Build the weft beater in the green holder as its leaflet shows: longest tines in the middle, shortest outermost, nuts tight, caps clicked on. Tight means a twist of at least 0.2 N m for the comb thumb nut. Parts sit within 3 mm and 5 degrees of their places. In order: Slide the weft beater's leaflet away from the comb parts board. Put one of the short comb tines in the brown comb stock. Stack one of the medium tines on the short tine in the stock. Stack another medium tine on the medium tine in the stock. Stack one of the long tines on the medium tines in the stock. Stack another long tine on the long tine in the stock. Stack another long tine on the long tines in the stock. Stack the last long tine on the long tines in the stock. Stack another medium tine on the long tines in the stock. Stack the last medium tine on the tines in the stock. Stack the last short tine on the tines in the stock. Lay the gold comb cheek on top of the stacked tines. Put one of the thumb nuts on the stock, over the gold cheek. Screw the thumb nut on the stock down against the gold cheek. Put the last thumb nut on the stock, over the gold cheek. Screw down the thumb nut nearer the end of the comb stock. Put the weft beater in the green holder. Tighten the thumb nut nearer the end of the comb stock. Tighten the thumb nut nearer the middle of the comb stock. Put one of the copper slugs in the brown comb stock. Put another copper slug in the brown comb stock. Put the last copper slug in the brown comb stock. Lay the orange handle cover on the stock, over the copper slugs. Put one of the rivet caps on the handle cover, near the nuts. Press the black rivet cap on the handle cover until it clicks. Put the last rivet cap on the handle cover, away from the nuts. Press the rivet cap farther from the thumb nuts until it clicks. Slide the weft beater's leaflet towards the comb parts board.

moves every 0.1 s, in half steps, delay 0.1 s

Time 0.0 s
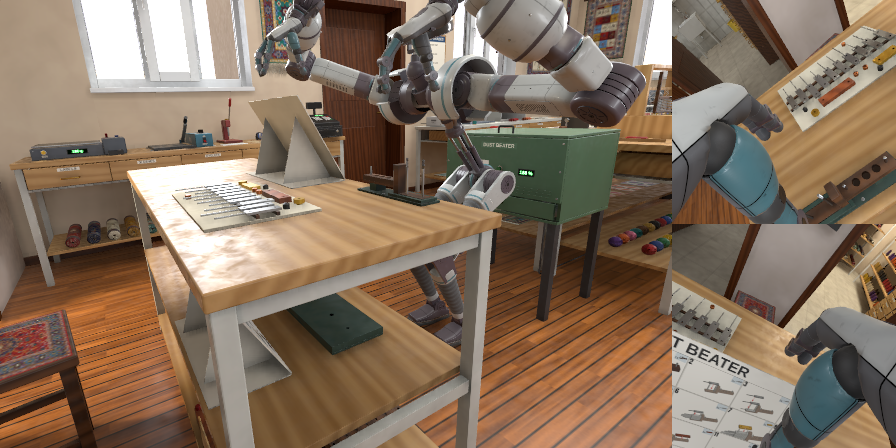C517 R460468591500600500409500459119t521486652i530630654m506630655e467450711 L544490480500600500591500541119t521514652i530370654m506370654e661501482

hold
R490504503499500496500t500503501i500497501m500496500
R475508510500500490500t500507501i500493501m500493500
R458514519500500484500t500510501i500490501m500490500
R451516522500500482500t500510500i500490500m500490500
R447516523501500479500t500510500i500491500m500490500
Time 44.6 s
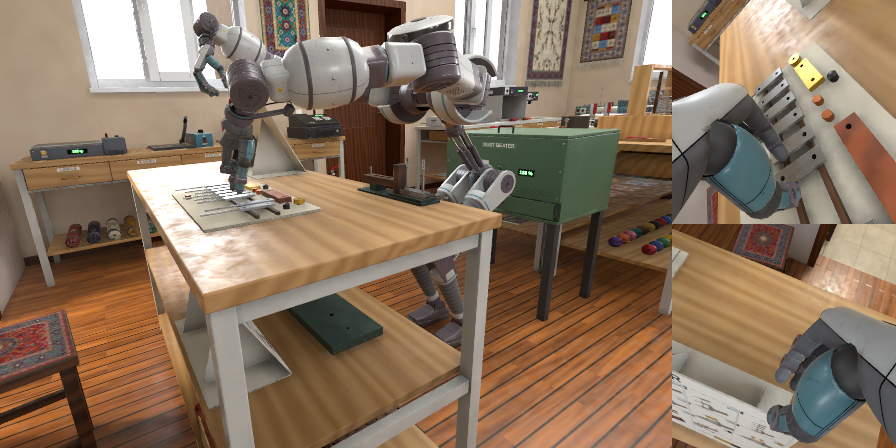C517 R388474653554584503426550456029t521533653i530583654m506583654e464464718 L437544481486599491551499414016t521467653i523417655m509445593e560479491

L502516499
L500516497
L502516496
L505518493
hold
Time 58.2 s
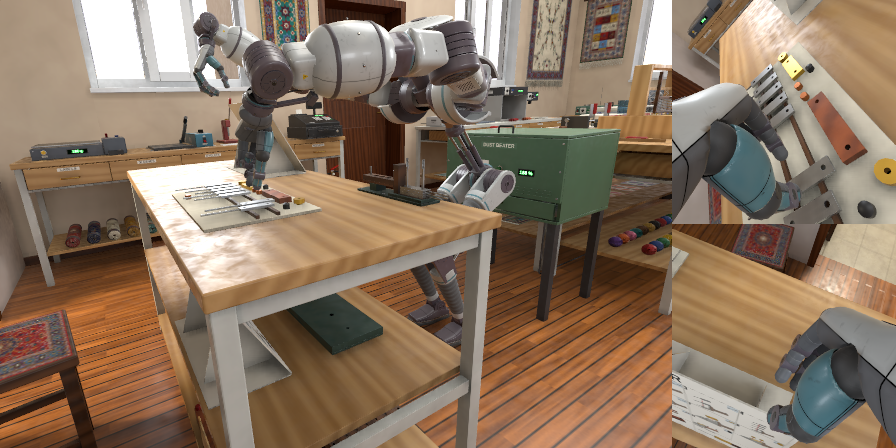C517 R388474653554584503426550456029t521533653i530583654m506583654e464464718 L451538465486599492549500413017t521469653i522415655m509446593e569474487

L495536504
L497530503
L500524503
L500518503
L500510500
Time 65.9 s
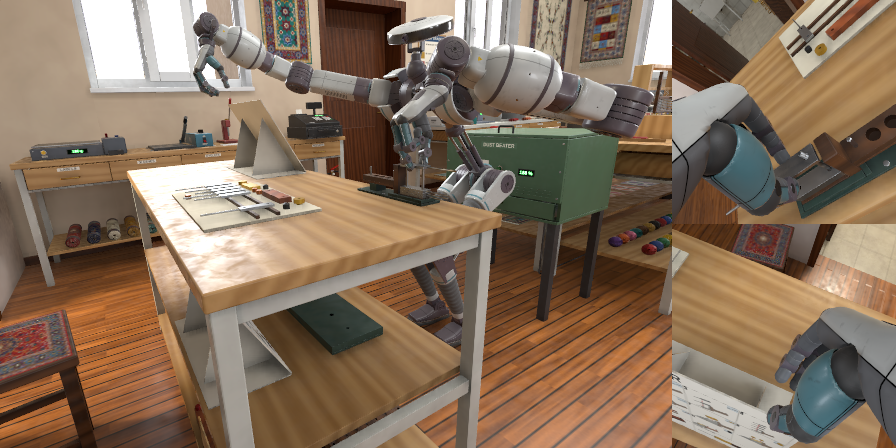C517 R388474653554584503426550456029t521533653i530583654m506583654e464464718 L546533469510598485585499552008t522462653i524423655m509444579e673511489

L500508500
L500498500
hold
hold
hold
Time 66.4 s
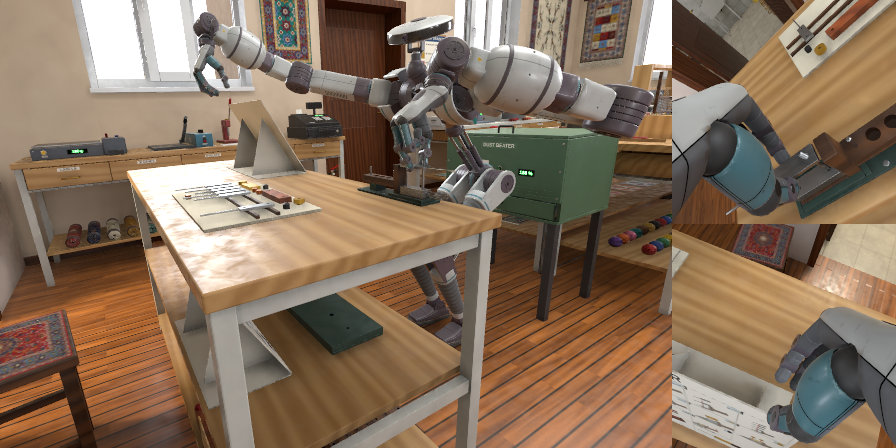C517 R388474653554584503426550456029t521533653i530583654m506583654e464464718 L546533469510598485585499552008t522462653i524423655m509444579e673511489

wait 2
L500500500
hold
L500502500
L500504500
L500508500
L500510500
L500508500
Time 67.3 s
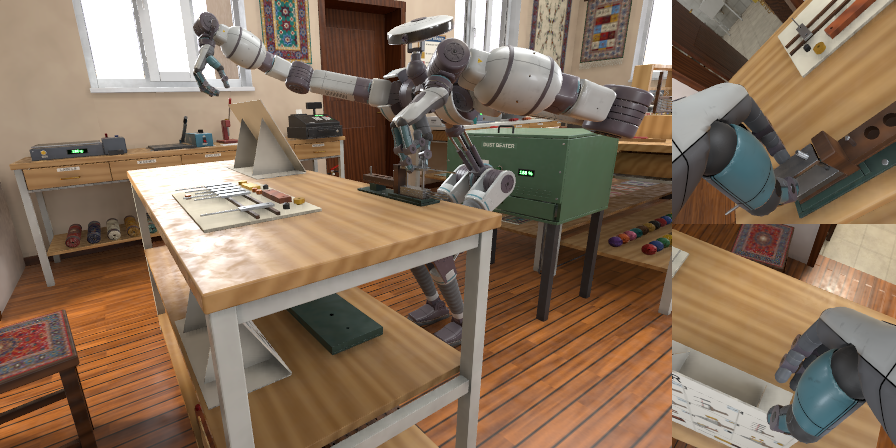C517 R388474653554584503426550456029t521533653i530583654m506583654e464464718 L546534469510598485585499552008t522462653i524423655m509444579e674511489

hold
hold
hold
L500512500
L500528500
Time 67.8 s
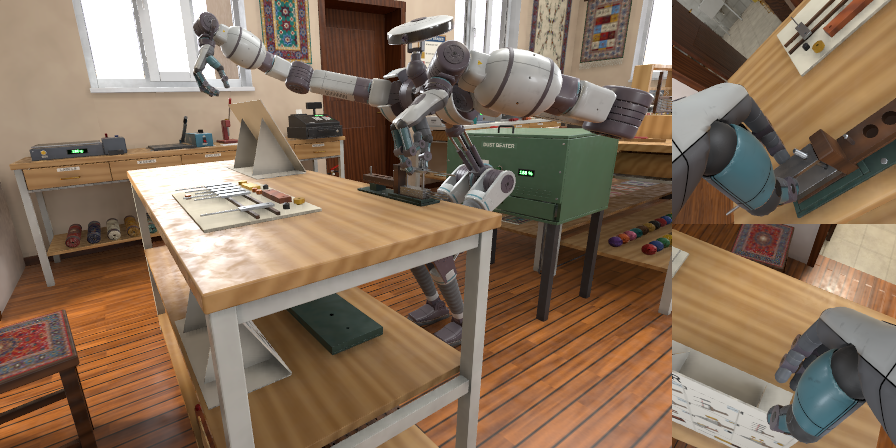C517 R388474653554584503426550456029t521533653i530583654m506583654e464464718 L546535469510598485585499552008t522462653i524423655m509444579e674512489

L500540500
L500540500
L500534500
L500522500
L500512500
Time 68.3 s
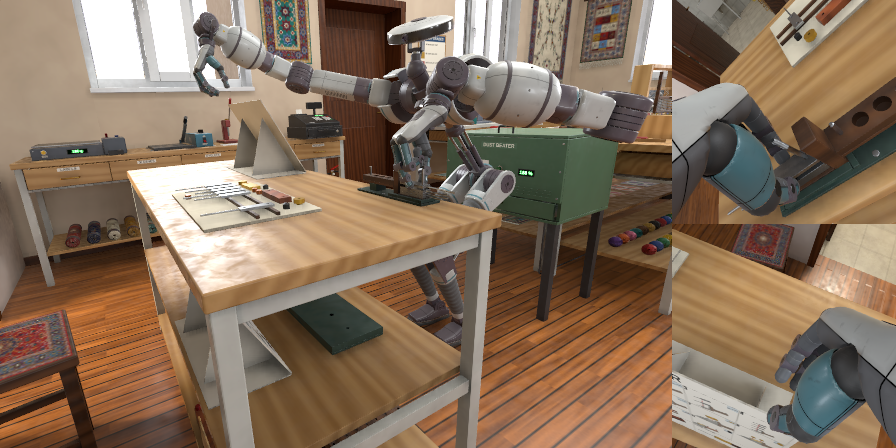C517 R388474653554584503426550456029t521533653i530583654m506583654e464464718 L546544469510598485585499552008t522462653i524423655m509444579e675514490

hold
hold
Lt502490498i501510498
Lt501497499i501503499
Lt500501500i500500499
Li500499500
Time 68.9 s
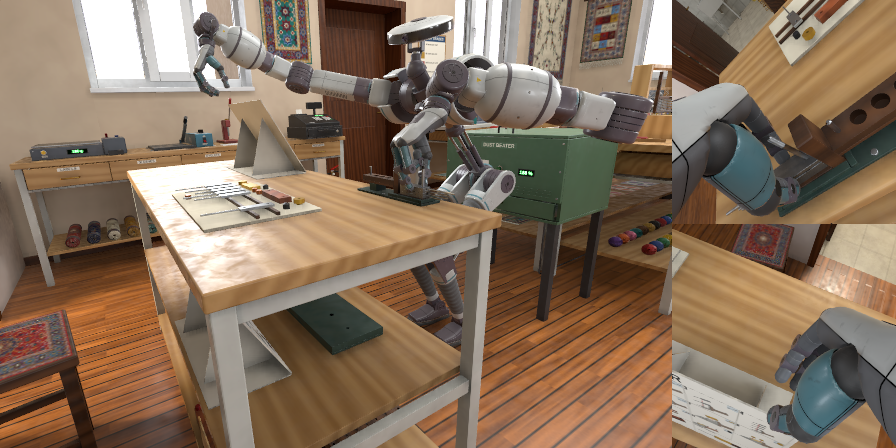C517 R388474653554584503426550456029t521533653i530583654m506583654e464464718 L546545469510598485585500552009t522463653i524423655m509444579e676515491

hold
Lt500501500i500499500
Lt500503500i500498500
Lt500504500i499496500
Li499496500m500501502
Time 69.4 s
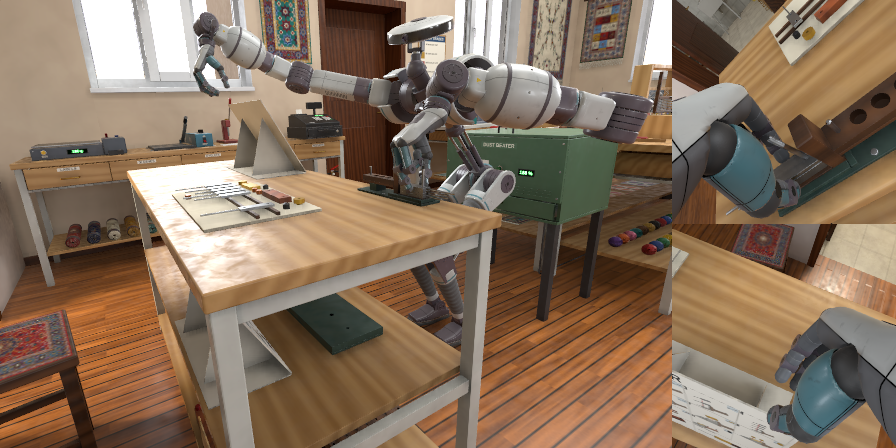C517 R388474653554584503426550456029t521533653i530583654m506583654e464464718 L546545469510598485585499552012t522465653i523420655m509444579e676515491

Lt500501500m500501507
Lm500500507
Li500499500m500499506
Lm500499505
Lm500500503
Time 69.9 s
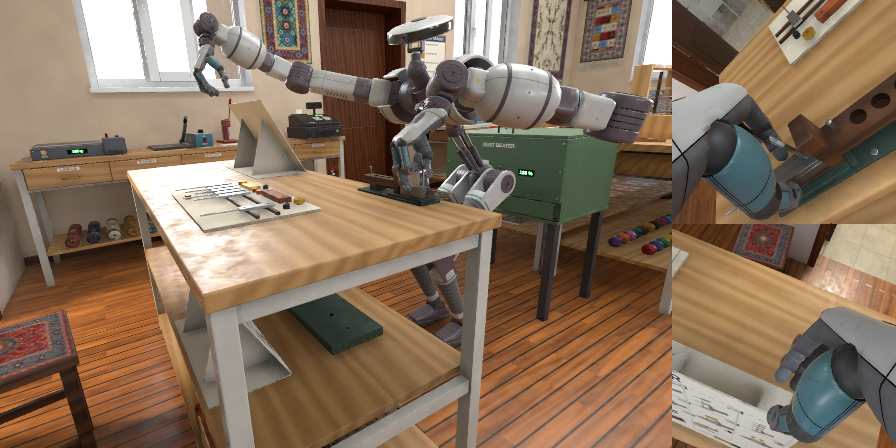C517 R388474653554584503426550456029t521533653i530583654m506583654e464464718 L546545469510598485585499552017t522468653i523416655m509445586e676515491

Lm500500503
L500496500t500501501i500501500m500501504
L500480500t500500501m500500502
L500460500m500500502
L500432500t500499500m500501501
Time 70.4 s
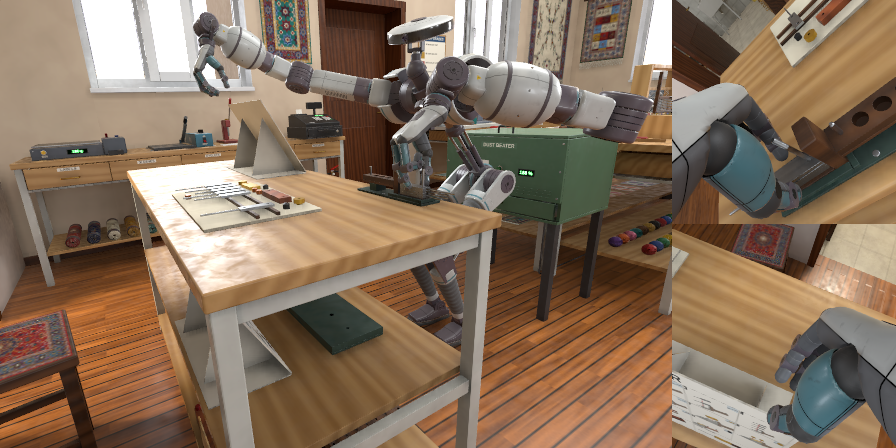C517 R388474653554584503426550456029t521533653i530583654m506583654e464464718 L546542468510598485585500552017t521468654i523416655m509445592e675515490

L500410500
L497404500499502498500
L489416499499506498500
L468444496500516500500
L441472489500528500500
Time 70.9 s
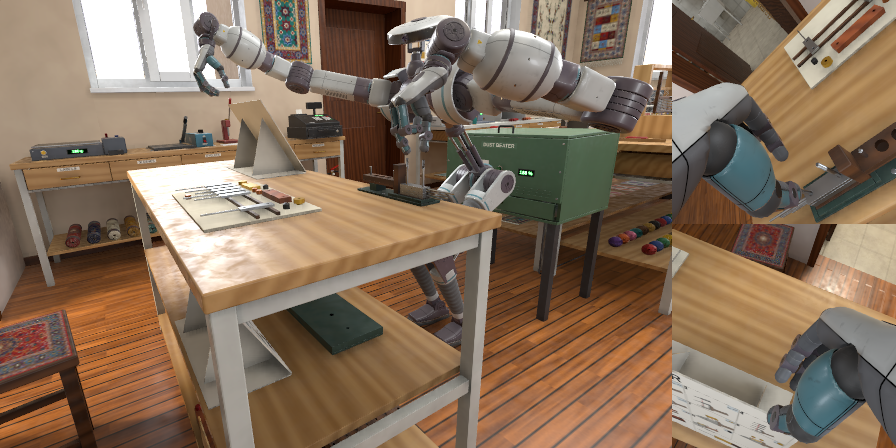C517 R388474653554584503426550456029t521533653i530583654m506583654e464464718 L544521468510598484587500549016t521468654i523417655m509446593e671507487

L419494487502540499500
L404502484501548502500
L398504483501550502500
L398506483501552502500
L398508483503552503500e422410484
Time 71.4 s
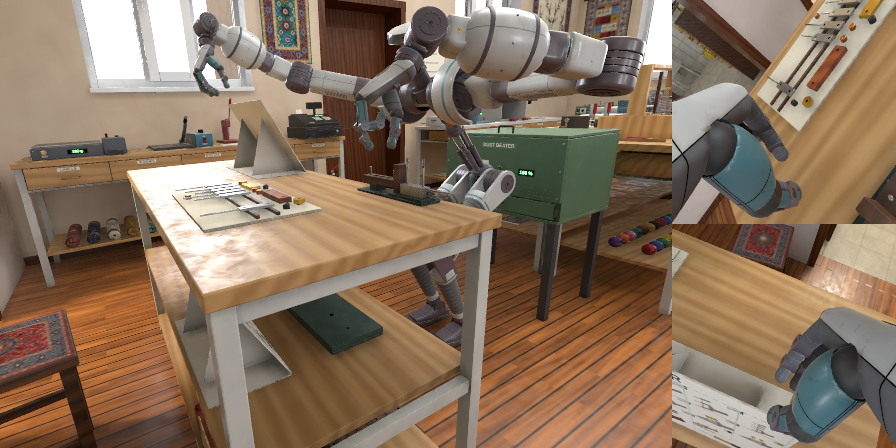C517 R388474653554584503426550456029t521533653i530583654m506583654e464464718 L524520465505598482598498518016t521468654i523417655m509446593e659486481

L397514482503552503500
L394520481503552503500
L395522480501552502500
L398526480501550502500
L397528482501550502500
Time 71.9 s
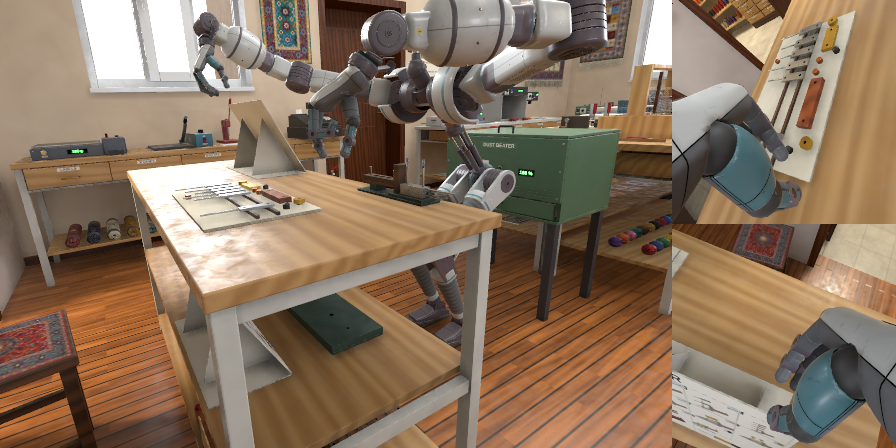C517 R388474653554584503426550456029t521533653i530583654m506583654e464464719 L498523461497599483596498472016t521468654i523417655m509446593e635465478

L397532482500552503500
L397534482500552503500
L397538482501550502500
L399538482500550500500
Re500502500 L409536484498544501500e343552536
